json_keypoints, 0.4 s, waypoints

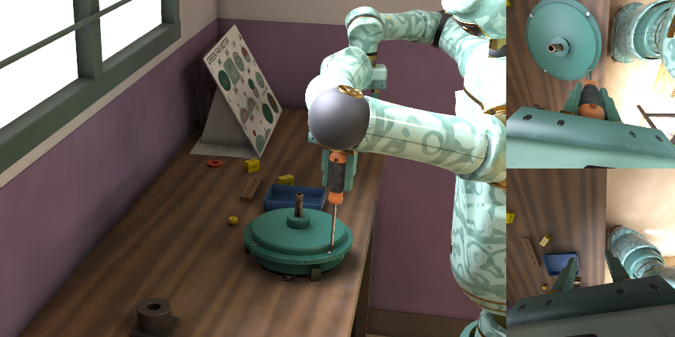R 380 -310 191, 0 0 -100, -99 -17 0, 52. L 380 115 202, 3 2 -100, -97 24 -2, 31. Base. Camera 243 1558 801, 19 -91 -37, -98 -21 1
{"right": {"points": [380.3, -310.5, 311.5, 416.1, -304.2, 191.5, 344.8, -316.4, 191.4]}, "left": {"points": [377.3, 112.3, 321.5, 355.4, 120.9, 201.0, 405.3, 108.4, 202.1]}, "base": [0.0, 0.0, 0.000]}

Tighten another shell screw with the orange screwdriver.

{"right": {"points": [380.9, -310.5, 311.2, 416.6, -304.2, 191.3, 345.3, -316.4, 191.2]}, "left": {"points": [379.3, 117.7, 315.0, 374.1, 139.3, 195.2, 387.7, 98.9, 194.9]}, "base": [-0.2, -0.1, 0.000]}
